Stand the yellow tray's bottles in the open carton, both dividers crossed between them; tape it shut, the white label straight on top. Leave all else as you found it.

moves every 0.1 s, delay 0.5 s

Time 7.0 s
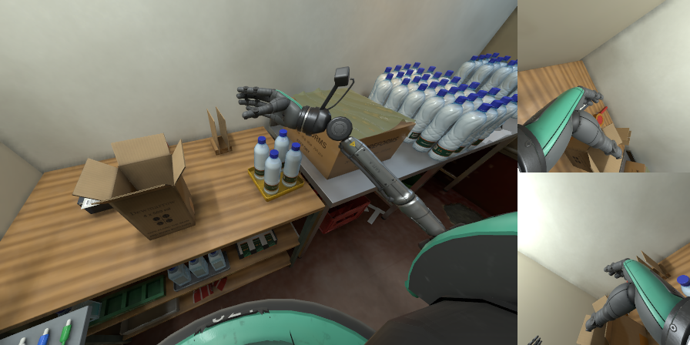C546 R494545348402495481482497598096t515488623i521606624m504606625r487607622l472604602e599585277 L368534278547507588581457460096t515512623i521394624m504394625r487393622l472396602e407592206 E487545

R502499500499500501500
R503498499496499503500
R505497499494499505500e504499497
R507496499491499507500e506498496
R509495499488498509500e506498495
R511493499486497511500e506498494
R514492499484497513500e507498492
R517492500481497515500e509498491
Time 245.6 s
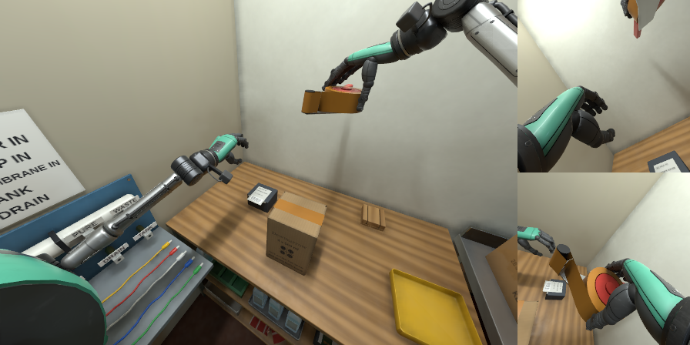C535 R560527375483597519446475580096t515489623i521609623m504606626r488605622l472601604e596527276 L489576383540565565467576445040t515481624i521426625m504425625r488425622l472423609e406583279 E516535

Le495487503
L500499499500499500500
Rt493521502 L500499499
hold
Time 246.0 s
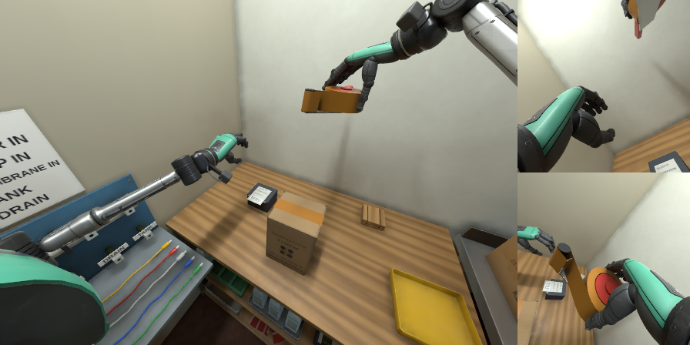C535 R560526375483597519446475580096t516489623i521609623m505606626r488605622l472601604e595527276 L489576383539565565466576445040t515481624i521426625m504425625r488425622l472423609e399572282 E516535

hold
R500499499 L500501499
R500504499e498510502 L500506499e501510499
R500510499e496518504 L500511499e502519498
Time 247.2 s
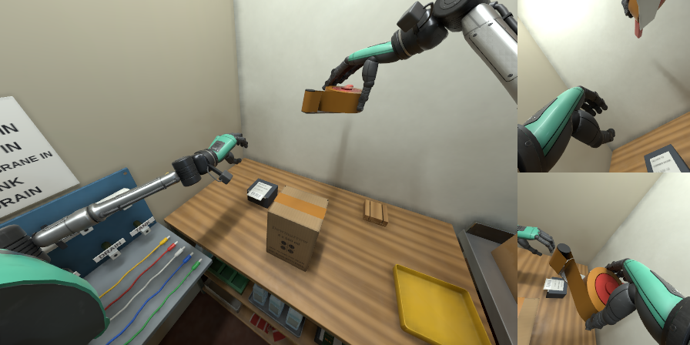C535 R560527375483597519446475580096t516489623i521609623m505606626r488605622l472601604e594529277 L489576383539565565467576444040t515481624i521426625m504425625r488425622l472423609e398568282 E516535

R500518500t493522502m502485501r504490502e500523504 L500519500e501523500
R500518500500500500500e500523504 L500519499e500523500
R500517499e500522504 L500518499500501500500e500523501
R500518499e501525504 L500520499e500524501
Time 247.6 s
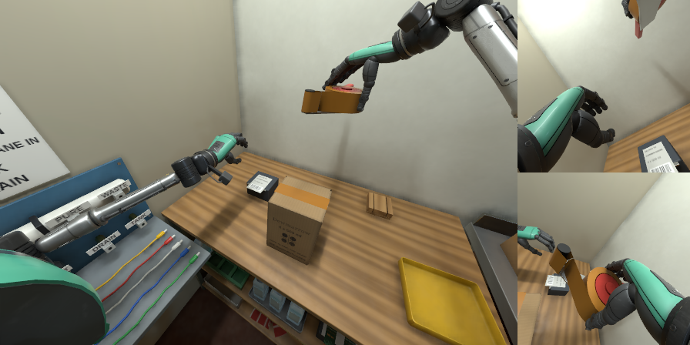C536 R560528373483597519446474580096t516489623i521609623m505606626r488605622l472601604e594532277 L489578381539565566467576444040t515481624i521426625m504425625r488425622l472423609e398571280 E516535

R500520499e502526504 L500521499e501525501
R500520499e502526505 L500521500e501525501
R500519499e501525505 L500520500e501525501
R500519499500500500500e501526505 L500521499e501525501
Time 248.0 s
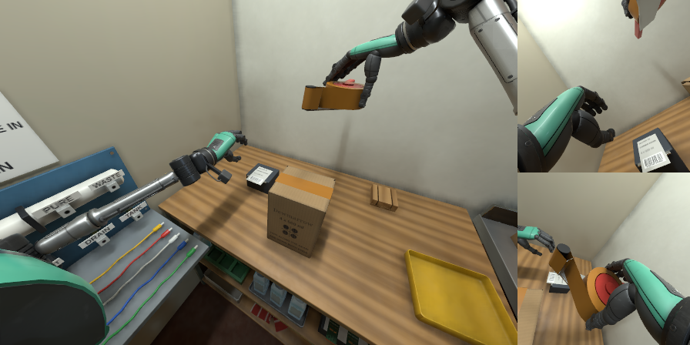C537 R559528372483597519446475580096t515489623i521609623m505606626r488605622l472601604e593535276 L488577380539565566467576444040t515481624i521426625m504425625r488425622l472423609e398573278 E516535

R500520499e502526505 L500521499e501525501
R500519500e502526505 L500520500e501525501
R500519499e502526506 L501520500e501525501
R499519499e502526506 L501521499e501526501
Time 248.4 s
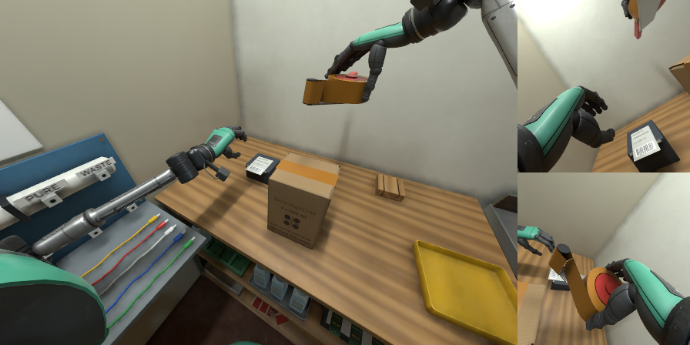C538 R558527369483597519446475581096t515489623i521609623m505606626r488605622l472601604e593535275 L487576377539565565467576445040t515481624i521426625m504425625r488425622l472423609e397573275 E516535

R500519499e502527506 L500520499e501526501
R500518499e502527507 L500520499e501526500
R499516498e501526507 L500518499e501526501
R499513498e501524508 L500515499e500525502
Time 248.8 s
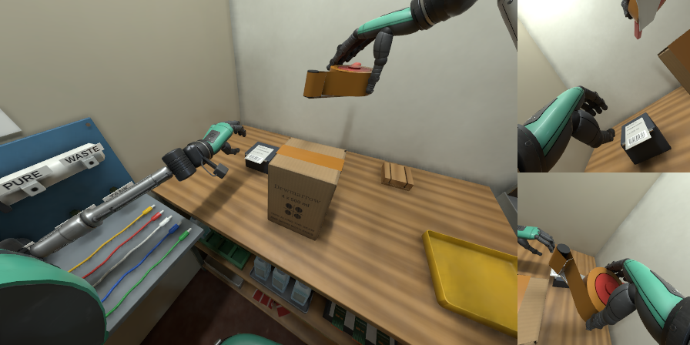C540 R557526366483597519446475581096t515489623i521609623m505606626r488605622l472601604e593537274 L486575374539565565467576445040t515481624i521426625m504425625r488425622l472423609e397574272 E516535

R500508498e500518507 L500510498e500521502
R500502498501500500500e499511505 Le501514500
hold
hold
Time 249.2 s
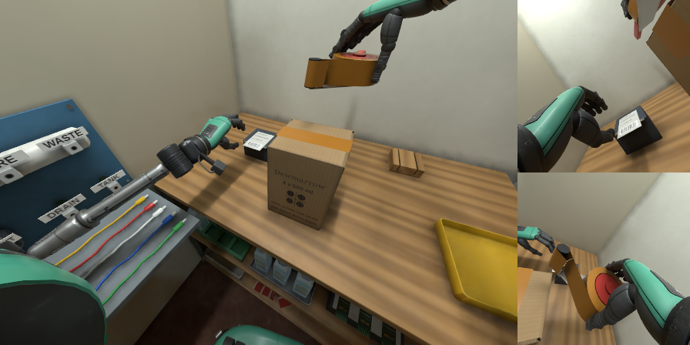C542 R556524361483597519446475581096t515489623i521609623m505606626r488605622l472601604e593537272 L485573369539565565467576445040t515481624i521426625m504425625r488425622l472423609e395573268 E516535

hold
Rt494522502m500484501r503490502
R500500500 L500501500
E495493
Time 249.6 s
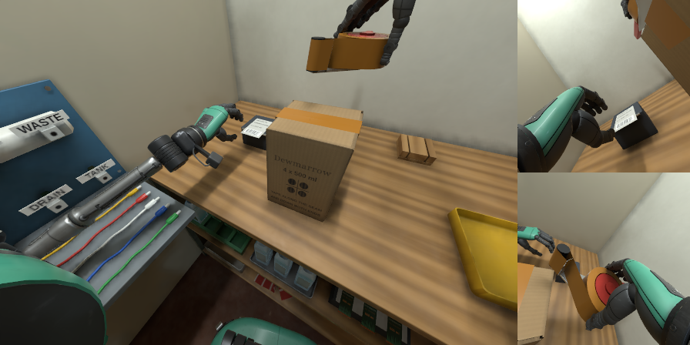C544 R555519357483597520446474580096t515489623i521609623m505606626r488605622l472601604e592537271 L484568365539565565467576445040t515481624i521426625m504425625r488425622l472423609e395574265 E516535

E480471
E460443
E445422
E445422
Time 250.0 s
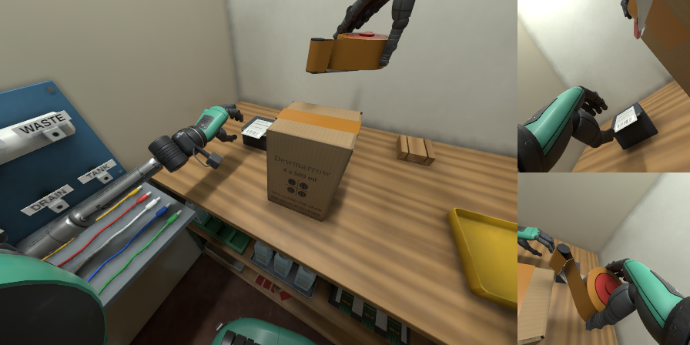C544 R555519358483597520446474580096t515489623i521609623m505606626r488605622l472601604e592538272 L484569366539564566467576445040t515481624i521426625m504425625r488425622l472423609e395575265 E516535

E461444
hold
hold
hold
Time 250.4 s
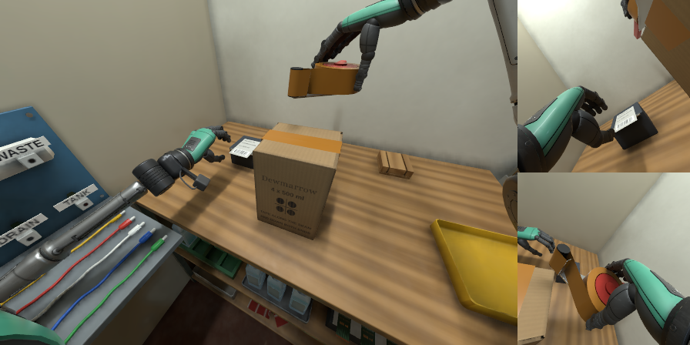C539 R546521360482597518441474577096t515489623i521609623m505606626r488605622l472601604e589540277 L475571363535564568471576443040t515481624i521426625m504425625r488425622l472423609e393577257 E512530

hold
hold
hold
R500512517501500499500
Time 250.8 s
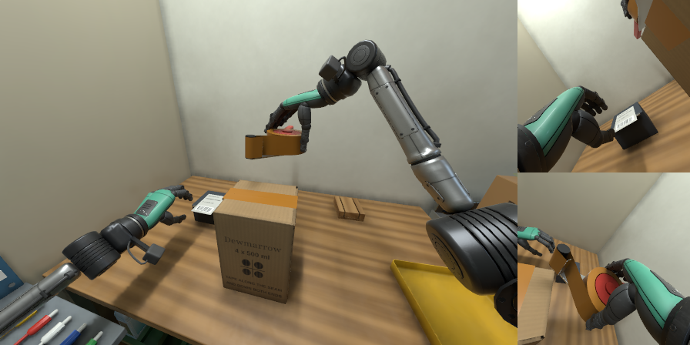C524 R520528363479597515428474564096t515489623i521609623m505606626r488605622l472601604e578546290 L450577353521565573482576438040t515481624i521426625m504425625r488425622l472423609e389583234 E502514

R500526535
R500535543500501498500
R500535542
R501538536501501498500
R501543529
R501548520
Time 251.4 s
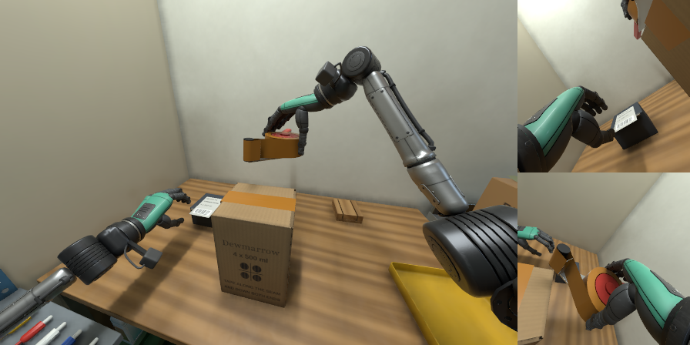C523 R519530366479597515427474563096t515489623i521609623m505606626r488605622l472601604e576546291 L448577353521564574483576438040t515481624i521426625m504425625r488425622l472423609e389583233 E501513

R501551513
R501553506501501499500
R500552502
R500549500
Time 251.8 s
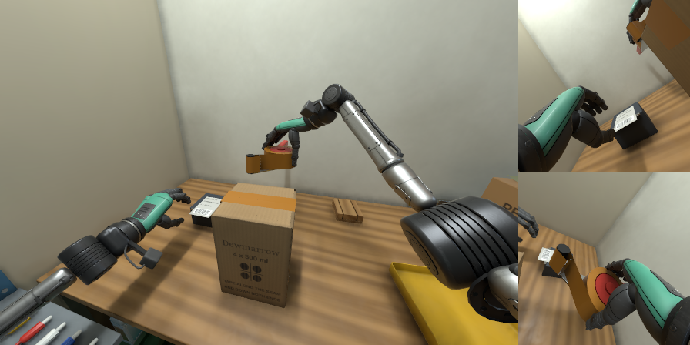C523 R519545383481597514427476564096t515489623i521609623m505606626r488605622l472601604e568544292 L449577353521565573483576438040t515481624i521426625m504425625r488425622l472423609e389583233 E501513

R501545499
R501540499
R500535499
R499527499
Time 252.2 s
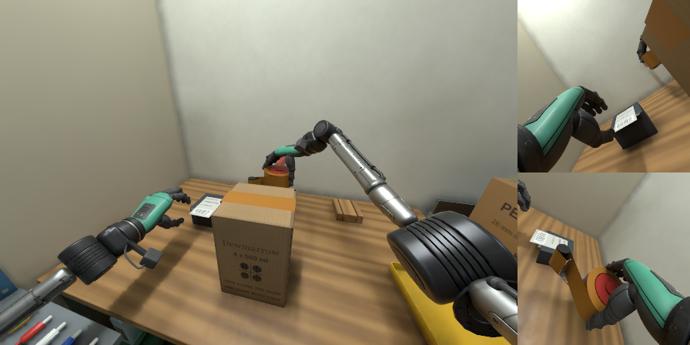C523 R519567390482597515427477565096t515489623i521609623m505606626r488605622l472601604e566552292 L449577353521565573483576438040t515481624i521426625m504425625r488425622l472423609e389583233 E501513

R500519499
R500513500
R500510500
R500508499
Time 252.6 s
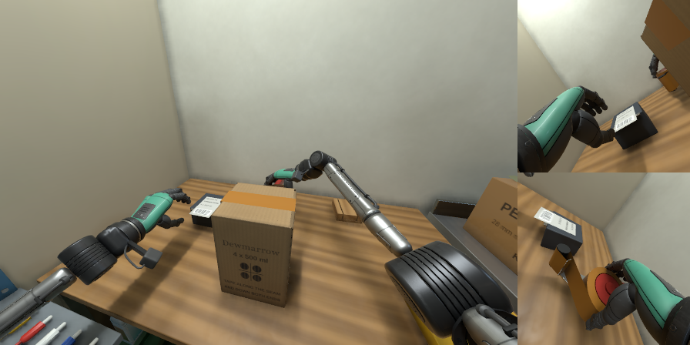C523 R519588390483597515427477565096t515489623i521609623m505606626r488605622l472601604e567563290 L448577353521565573483576438040t515481624i521426625m504425625r488425622l472423609e389583233 E501513

R501506499
R500502499
R500500499
hold
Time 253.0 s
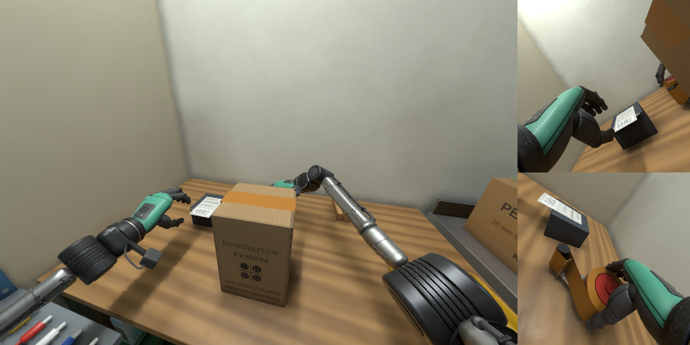C523 R519597390482597515427477565096t515489623i521609623m505606626r488605622l472601604e566567288 L448577353521565573483576438040t515481624i521426625m504425625r488425622l472423609e389583233 E501513

hold
Le497495501
Le491484502
R500499500 L500499500e486475504
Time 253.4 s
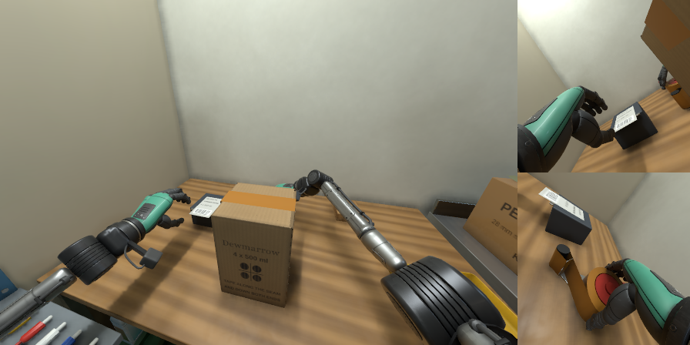C523 R519601390482597515427477565096t515489623i521609623m505606626r488605622l472601604e566568288 L448577353521565573483576438040t515481624i521426625m504425625r488425622l472423609e389583233 E501513

Rt495522502i498479505m501485501 Le486471505
L499499500e487472504
Le489472505
Le491474505
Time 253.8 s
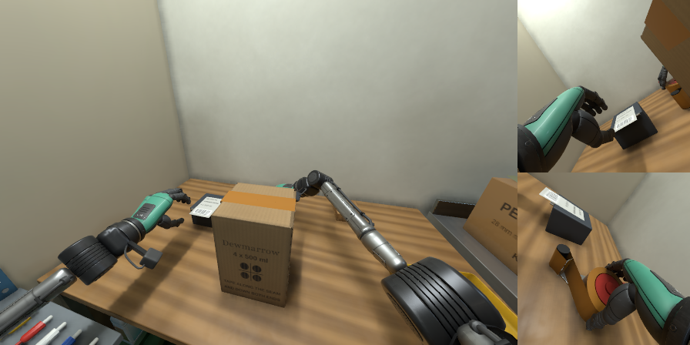C523 R519601390482597516427476565096t515489623i521609623m505606626r488605622l472601604e566569288 L448577353521565573483576438040t515481624i521426625m504425625r488425622l472423609e388582233 E501513

L499499500501500500500e493475505
Le495477505
Le496482503
hold
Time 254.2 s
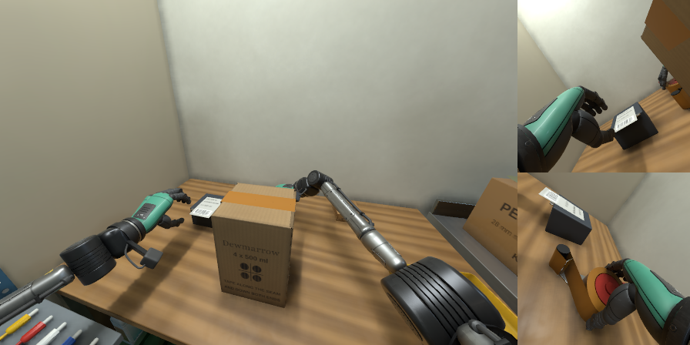C523 R519601390482597516427476565096t515489623i522609623m505606626r488605622l472601604e566568288 L449577353521565573482576438040t515481624i521426625m504425625r488425622l472423609e383572235 E501513

hold
L500500499
hold
hold
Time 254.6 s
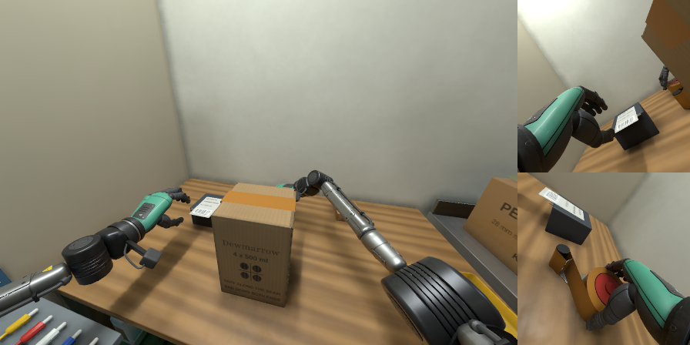C523 R519601390482597516427476565096t515489623i522609623m505606626r488605622l472601604e566568288 L448577353521564574482577438040t515481624i521426625m504425625r488425622l472423609e380561237 E501513

Rt496522502r502490502 Lt500501500i500498500
Lt500508502i501490502m500495501r500507498l500502500
Lt500520501i502482501m501484501r501523485l503517495
Lt500526499i503474499m502474501r502533465l506535478
Lt500523497i502481498m502475499r502527452l506534461
Li501489498m502484498r501512461l502518459
Li500495499r501502480l501504476
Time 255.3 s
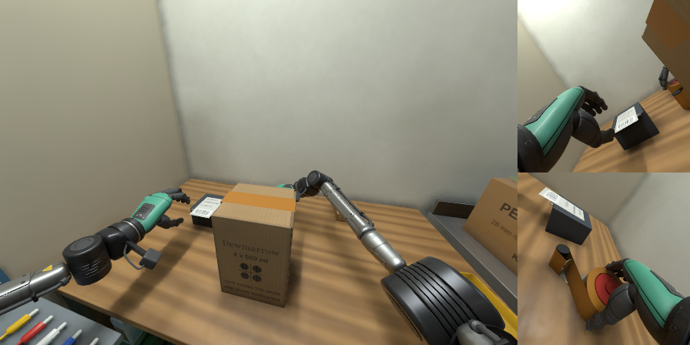C523 R519601390482597516427476565096t515489623i522609623m505606626r488605622l472601604e566568288 L448578353521564574482577438040t515481624i521426625m504425625r488425622l472423609e379559237 E501513

Ll500500489
Lm500499500r500500498l501500496
Ll500499497
R500500500t497512502i498488504m500491501r502494501 Lt500491501i500504500m500506500l501499498
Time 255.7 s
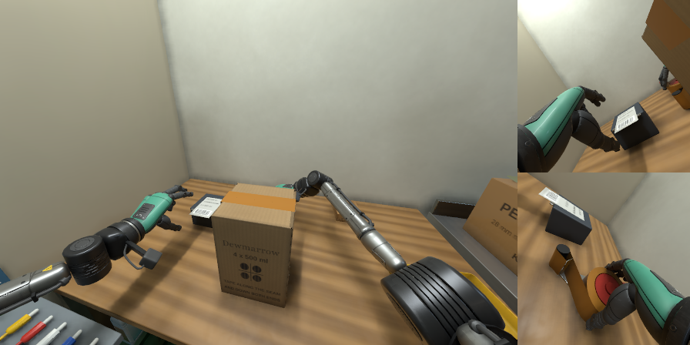C523 R519601390482597516427476565096t515489623i522609623m505606626r488605622l472601604e566568288 L448578353521564574482577438091t515506625i523399626m506401627r489458588l478457588e379559237 E501513

Rt500502501i500498501m500498501r500499500 Lt500485501i500510500m500512500
Rt500499500i500500499m500501500r500501500l500501499 Lt500485501i500510500m500513500
Rt500499500i500500499m500501499r500501499l500502499 Lt500487500i501507499m500513500
Rt500501500i500502498m500502498r500502499l500503498 Lt500487500i501507499m500513500
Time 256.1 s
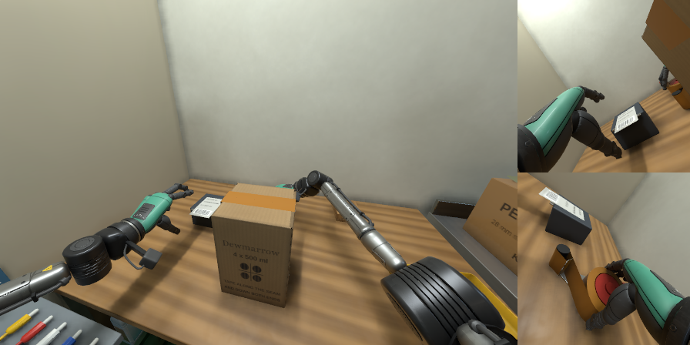C523 R519601390482597516427476565096t515489623i522609623m505606626r488605622l472601604e566568288 L448578353521564574482577438096t515512623i523396625m507394625r490460567l478462562e379559237 E501513

Rt500501500i500505497m500503498r500503498l500503498 Lt500486500i500511500m500512500
Rt500497498i500508494m500507495r500508496l500509494 Lt500486500i500512500m500512500
Rt500489494i499514488m500512492r500513492l500513490 Lt500490500i500512500m500512500
Rt501485490i499513488r500514491l500512491 Lt500491500i500512500m500512500
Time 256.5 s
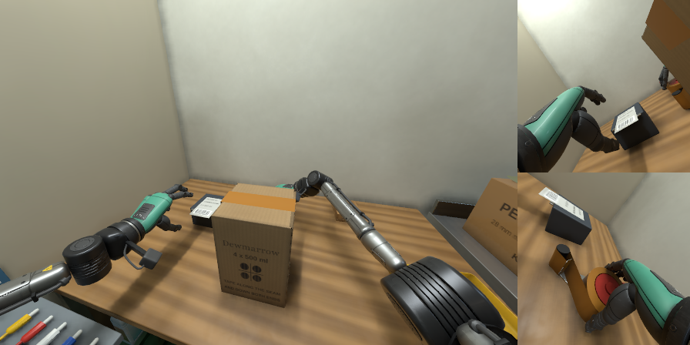C523 R519601390482597516427476565096t515485622i522610622m505607626r487606622l472601604e566568288 L448578353521564574482577438078t515499624i523406626m507404625r490460567l479461560e379559237 E501513

Rt500491494i500507495m499508495r500507495l499509492 Lt500499500i500512500m500505500
Rt498498498i500500501m499503498l499504497 Lt500498500i500505500m500505500
Rt499502501i500496504l500501499 Lt500501500m500501500
Lt501490498i499503499m500505499r500499498l500500499
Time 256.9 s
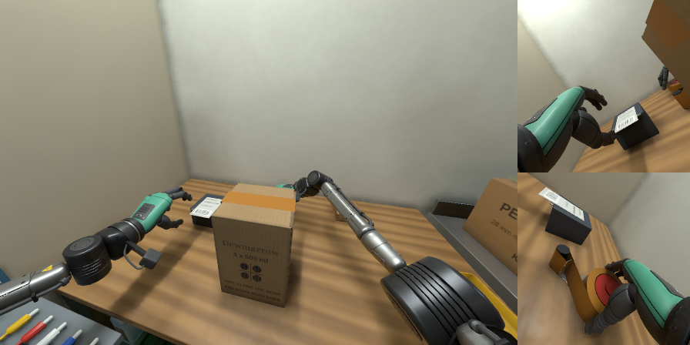C523 R519601390482597516427476565096t515484621i522613621m505611623r487610620l472605601e566568288 L448578353521564574482577438050t515483624i524417626m507419625r490460566l479461560e379559237 E501513

Lt500497500i500502500m500502500r500499500
Lt500493498i500505499m500504499r500500499
Lt499503501i500500501m500499501r500500501
Lt500502501
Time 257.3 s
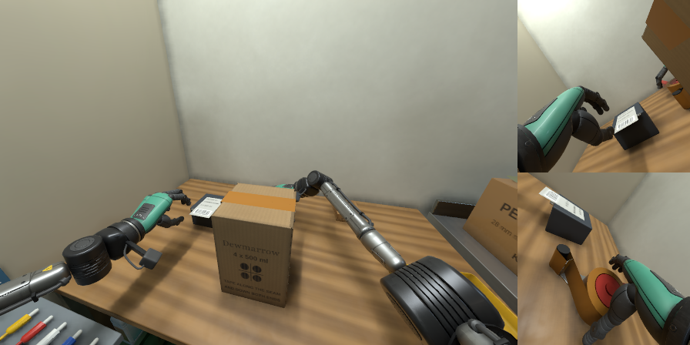C523 R519601390482597515427477565096t515471614i521624612m504622616r487622612l471619591e566568288 L449578353521564574482577438032t515477624i524431626m506430625r490460566l479461560e379559237 E501513

Li500499500
hold
hold
hold
R500499499
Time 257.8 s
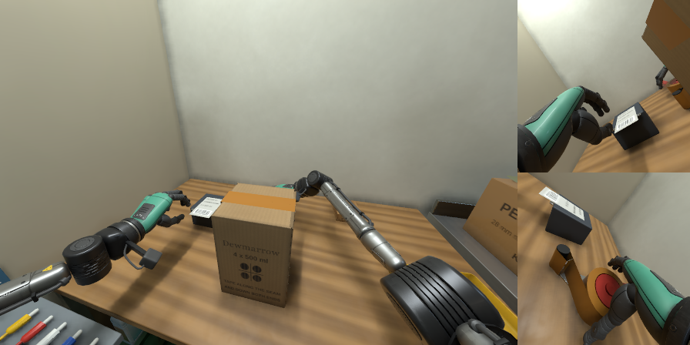C523 R519601390482597515427477565096t515472614i521621615m504622616r487622612l471618591e566568288 L448578353521564574482577438023t515471624i523433625m506434625r490460566l479461559e379559237 E501513

R501496499 L500501500500499500500
R502492498 L501504502
R503487498 L502508503501499499500
R503483497 L502509503502499499500
R504477496e510494501 L501509503502499500500
R505471495 L501509503502499500500
R509468493498500498500 L502509503
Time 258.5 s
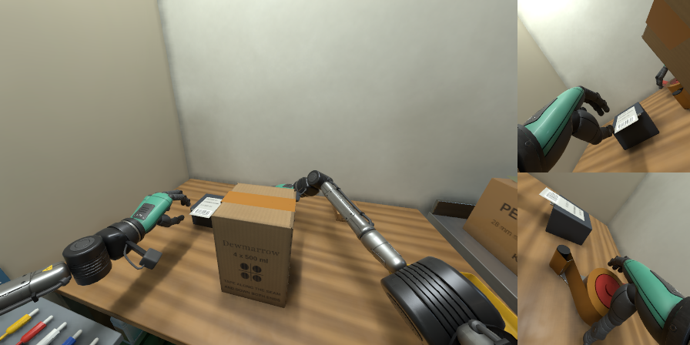C523 R519600390482597515427477565096t515472614i521621615m504622616r487622612l471618591e566568288 L448578353521564574482577438026t515473625i524433625m506432626r490460566l479461559e379559237 E501513

R515469488492502495500 L502509503502499499500
R522471482489503493500 L501509503
R527474475491504492500 L501510503502499500500
R531478469497505492500 L502509503502499500500
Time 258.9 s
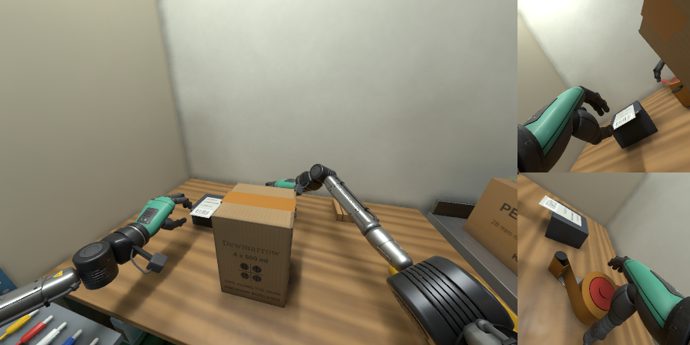C523 R521594389483597515427477565096t515472614i521621615m504622616r487622612l471618591e569567288 L449581354520563575484578439026t515473625i524433625m506432626r490460566l479461559e381563238 E501513

R531483463505506494500 L503509503
R530489459511505496500 L502508503502499500500
R530493456514504498500 L502508503
R529493455515502500500 L501508503501499499500
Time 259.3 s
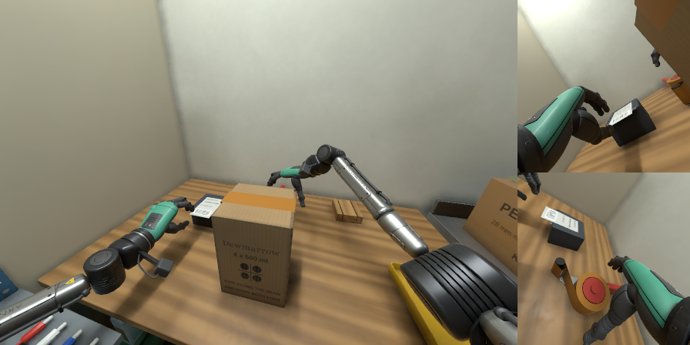C523 R526582385487599509428485567096t515472614i521621615m504622616r487622612l471618591e573562289 L450585356520561577485579441026t515473625i524433625m506432626r490460566l479461559e382568239 E501513

R527492455514500502500
R526489456512498504500
R525486456509496506500
R524483457505493507500
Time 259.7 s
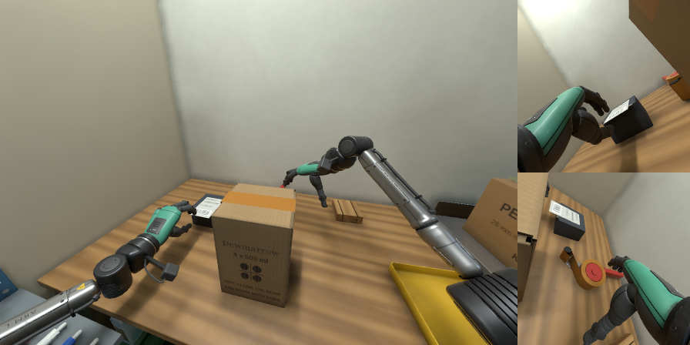C523 R540573369498599513433489573096t515472614i521621615m504622616r487622612l471618591e590569281 L450589357519559579486581443026t515473625i524433625m506432626r490460566l479461559e385573239 E501513

R522480459502490508500
R520476460499488509500
R517474460496487508500
R511472461493488507500
